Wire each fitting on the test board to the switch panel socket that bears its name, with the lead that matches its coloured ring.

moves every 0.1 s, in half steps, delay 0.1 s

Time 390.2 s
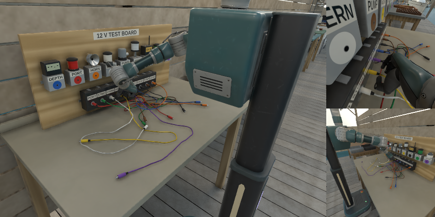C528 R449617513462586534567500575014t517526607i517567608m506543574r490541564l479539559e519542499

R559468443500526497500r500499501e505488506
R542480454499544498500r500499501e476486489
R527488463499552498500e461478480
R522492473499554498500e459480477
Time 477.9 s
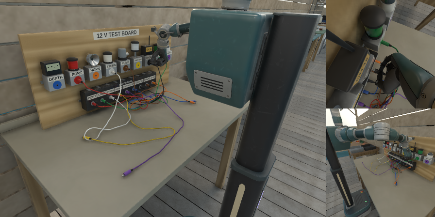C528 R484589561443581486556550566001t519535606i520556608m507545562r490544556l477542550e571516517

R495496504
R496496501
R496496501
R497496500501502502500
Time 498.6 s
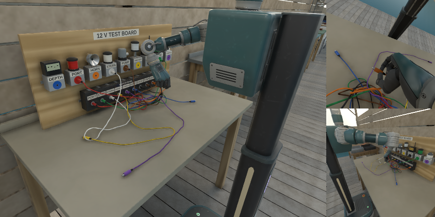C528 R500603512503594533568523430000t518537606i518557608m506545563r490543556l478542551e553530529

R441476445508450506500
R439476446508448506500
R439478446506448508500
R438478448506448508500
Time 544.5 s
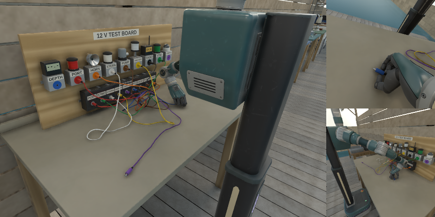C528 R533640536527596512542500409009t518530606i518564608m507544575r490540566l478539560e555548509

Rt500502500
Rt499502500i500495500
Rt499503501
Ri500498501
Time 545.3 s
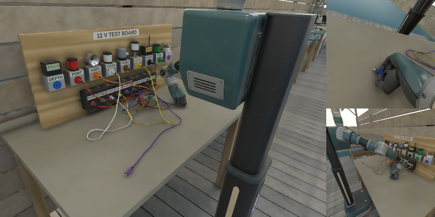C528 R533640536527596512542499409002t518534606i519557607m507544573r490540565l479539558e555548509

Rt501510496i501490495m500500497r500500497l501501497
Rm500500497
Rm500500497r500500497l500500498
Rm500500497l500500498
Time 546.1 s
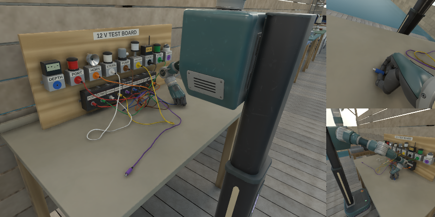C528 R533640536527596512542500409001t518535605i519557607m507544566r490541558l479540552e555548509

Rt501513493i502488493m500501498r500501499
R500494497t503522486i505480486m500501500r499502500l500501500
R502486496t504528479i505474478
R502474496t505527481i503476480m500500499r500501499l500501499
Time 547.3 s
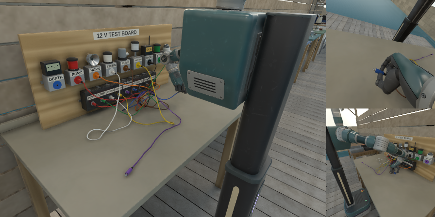C528 R533619536527596512542500409001t518535606i519556608m507546562r490544554l477543550e564536513

R499492498
hold
hold
hold
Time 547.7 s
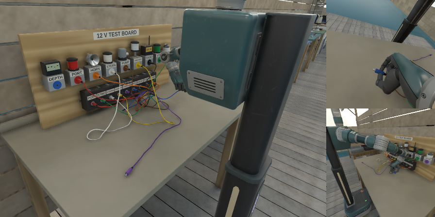C528 R533618536527596512541499409001t518535606i519556608m507545562r490544555l477543551e565535513

hold
R500498494
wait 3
B500505500
B499516500
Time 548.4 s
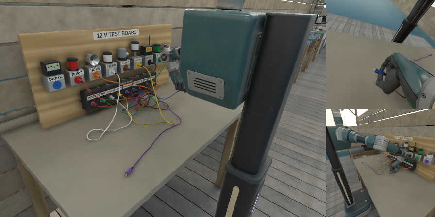C528 R533618536527596512542499409001t518535606i519556608m507545562r490544555l477543551e565535513

B499530499
B498537499
B499533500
B499517500
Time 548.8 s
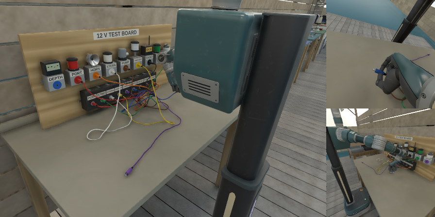C528 R527618528527596512541499409001t518535606i519556608m507545562r490544555l477543551e559535505

hold
hold
hold
hold
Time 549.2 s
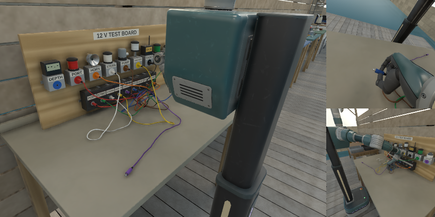C528 R525618525527596511541499409001t518535606i519556608m507545562r490544555l477543551e557535501

hold
hold
hold
hold
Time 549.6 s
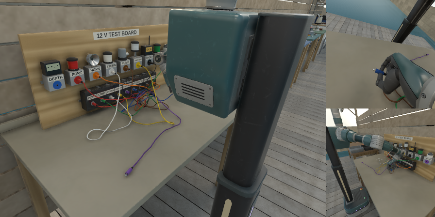C528 R524618524527596512541499409001t518535606i519556608m507545562r490544555l477543551e557535501

hold
hold
R496496493500498500500
R482492481503490500500
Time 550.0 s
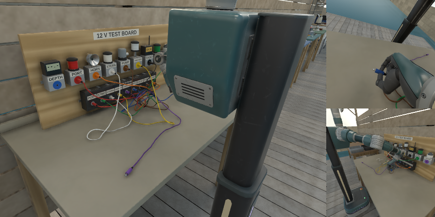C528 R525618525527596512541499409001t518535606i519556608m507545562r490544555l477543551e557535501

R462486464507482502500
R438478442508468504500
R420472426510458505500
R410470419511454507500m500500501l501499500
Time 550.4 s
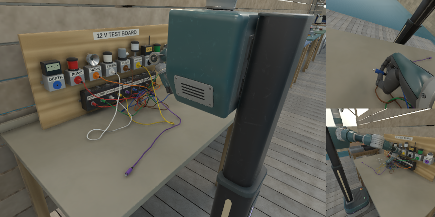C528 R519616520525596517550502413001t518535606i519556608m507545562r490544555l477543551e555534501

R410472419511454507500t503518490i504483488
R412472420509454508500t504521488i505480486
R412472420508454509500t504524485i505478483
R412470420508456509500t504526482i506476480e426486489
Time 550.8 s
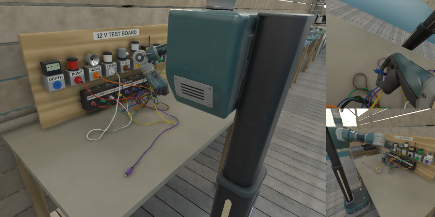C528 R498610502510594531578512439000t518535606i519556608m507545563r490544555l478542551e544532501

R413472419508456509500t505528479i507474477
R413472422506454510500i507474478
R413472422505454512500t504524484i506477482m500501499r499500499l500501499
R413470422505454512500t503520488i505480486m500501497r499501498
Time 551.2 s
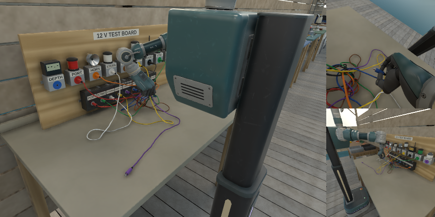C528 R478604486492593536593521468000t518536605i519556607m507545563r490544555l478542551e528529498

R413472422503454513500t502516491i504483489l500501499
R413472422502452512500t502515491i504484489m500500499
R413472422500454513500t502514492i503485490m500500501r500500501
R411470423500454513500t502517490i504483488m500499502l501499501
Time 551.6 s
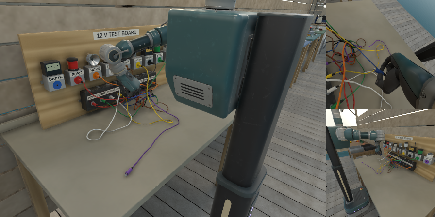C528 R459598470472590532596529502001t518535606i519556608m507546560r489544554l477543550e513527491

R411472423499454514500t503521487i505480485
R410472424498454513500t504523485i505478483
R411470426496454514500t505526482i506476480r500499500
R410472427496454514500t507528479i507474477
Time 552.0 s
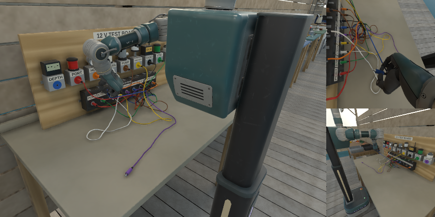C528 R440592453455587519587537533000t516536606i519556608m507545562r490544555l478542550e499524482

R406474432495454512500t507529478i507473476
R396480457493454511500
R389486489493458511500
R397498524495468510500
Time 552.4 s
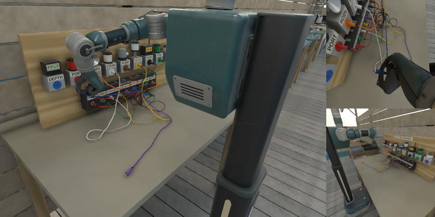C528 R419587440445584498568546558000t515536606i519556608m507545562r490543555l478542550e490522473

R415506545495480507500
R439508549498490504500
R458506538
R480504520
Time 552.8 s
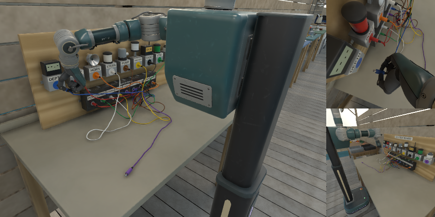C528 R401587446443581486555550567000t515537606i519557608m507545562r490543555l478542550e487523468

hold
Rt508525481i506475480r500501500
Rt508522485i505478484m500501498r500501498l500501499
Rt507518488i504481487
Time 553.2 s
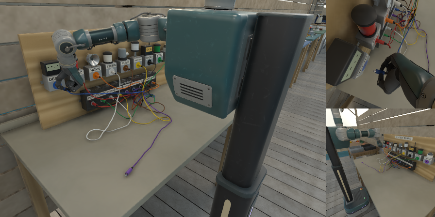C528 R398588449443581486555550567000t515536606i519556608m507545562r490543555l478542550e486523467

Rt506514492i503485491
R500498497t505517490i504483489m500500501r500500501
Rt504521487i504481486l501499501
Rt504524484i505478484m500499502
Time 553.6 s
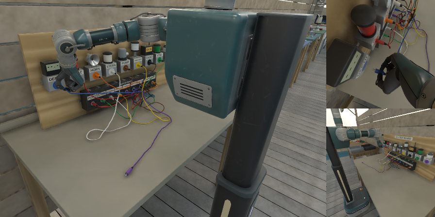C528 R398588449443581486555550567001t518535606i519556608m507546560r490544554l478543549e486523467

Rt505526481i506476481
Rt505527480i506475480
R499500498t505524484i505478483m500501499r500500499
R494500500499502498500t504520488i504481487m500501498r500501498l500501499
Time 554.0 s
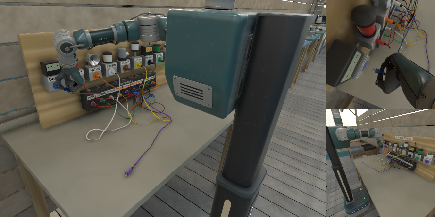C528 R398588449443581486555550567000t518536606i519556607m507545562r490544555l478542550e486523467

R488500505497506497500t503516491i503485490
R484500506497508497500t504514492i503486491m499500500r499500500
R484500509497508497500
R485500507497506497500m500499502r500500501l501499501e489516481
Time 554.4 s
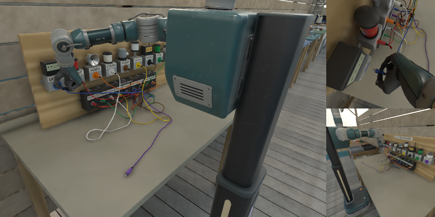C528 R396588450443581487557550565001t518535606i519556608m507546561r490544554l478543549e484524465

R488498507e489518483
R493500504t503517491i503485491
R494498502
R496498501t503515492i503486492
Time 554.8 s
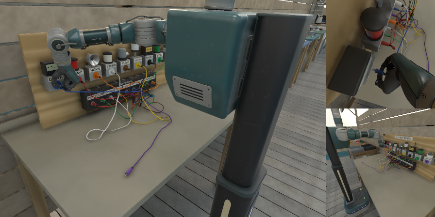C528 R393588452444582488560550562001t519535606i519556607m506545562r490544555l478542550e483526462

R496498501500502500500t503518489i503483489
R498498501501504502500t504521487i504481487r500499500
R498496501503506503500t504524484i505479484
R498494501504506505500t505526482i506476481
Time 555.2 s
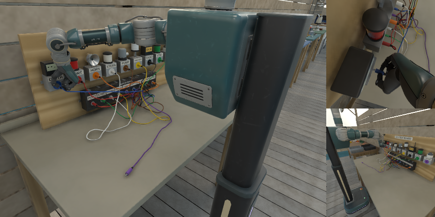C528 R392588453444582488561550562000t518535606i519556608m506545562r490544555l478542550e482526462

R497494503505506503500t505528479i507474478
R498494504t505529477i507473476
R500494503
hold
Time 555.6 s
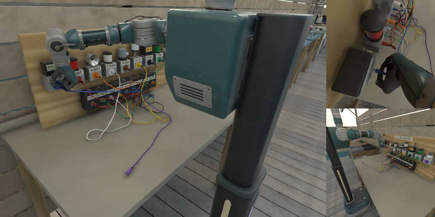C528 R392588453442581492562550561000t518536606i518557608m506545562r490543555l478542550e482526461

hold
hold
hold
R503494503501500502500
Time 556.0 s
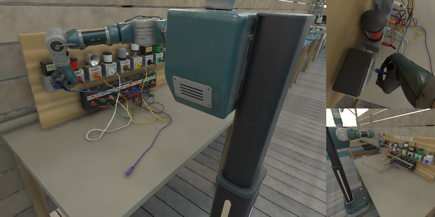C528 R392588453442581492562550561000t518537606i518557608m506545562r490543555l478542550e482526461

R502492506503498503500
R501492507
R498492510
R495492512
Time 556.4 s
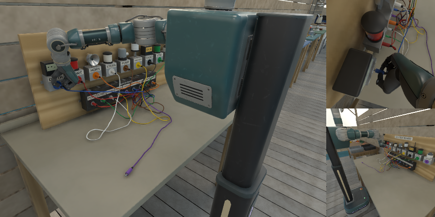C528 R392587454442581492560550562000t517537606i518558608m506545562r490543555l478542550e483526462

R493492514
R494494515
R491492518
R490492519
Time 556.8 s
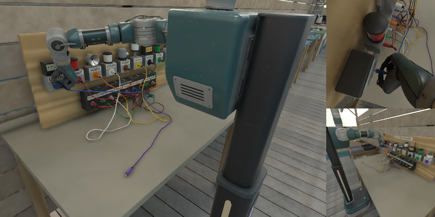C528 R391587454442581491560550562000t516537606i518558608m506545562r490543555l478542550e482526462

R488494520
hold
hold
hold
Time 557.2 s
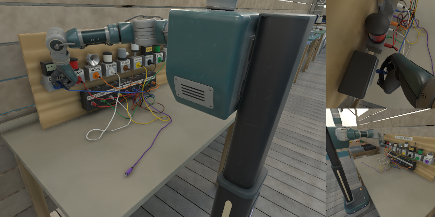C528 R390587455442581491560550562000t514538605i518558608m506545562r490543555l478542550e482526460

R494492515
R498492510
R500494506
R502494499
R505494496
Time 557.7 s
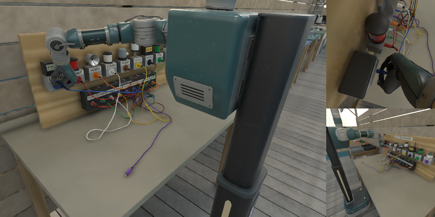C528 R390587455442581492560550562000t515538605i518558608m506545562r490543555l478542550e482526461

R505494496500500500500
hold
Rt506527477
hold
